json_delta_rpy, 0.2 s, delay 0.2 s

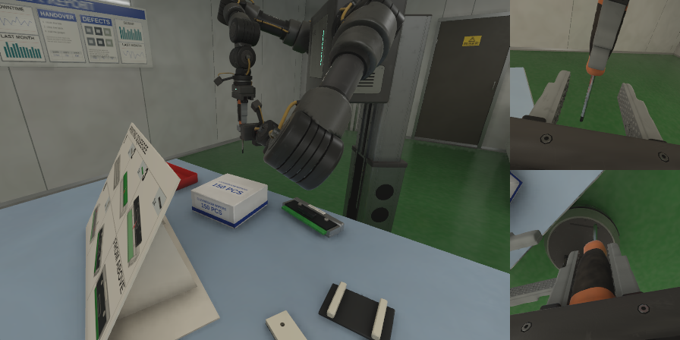R 381 -35 220, 2 0 -100, 38 -93 0, 29. L 357 24 203, 38 -92 -6, -93 -38 0, 54. Base. Camera 315 923 392, 2 -93 -36, -100 -2 0

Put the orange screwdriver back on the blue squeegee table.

{"right": {"grip": 0.00}, "left": {"position": {"x": 8.2, "y": -20.3, "z": -0.7}}}
